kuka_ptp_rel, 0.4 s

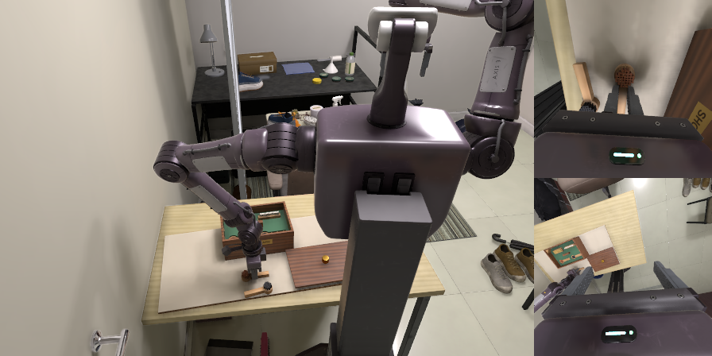R joints 159 8 -139 83 -77 70 141, 476 -121 1457, 0 0 -100, 0 -100 0, 110. L joints 33 77 -106 111 -20 -31 -152, 169 336 831, 0 -1 -100, 97 23 0, 15. Torso joints 920. Base. Camera -655 174 1878, 80 10 -60, 10 -99 -3

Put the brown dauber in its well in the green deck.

L: PTP_REL {A1 2.94, A2 8.31, A3 2.91, A4 9.08, A5 -6.74, A6 -0.47, A7 1.50}
L: GRIP(0.0)
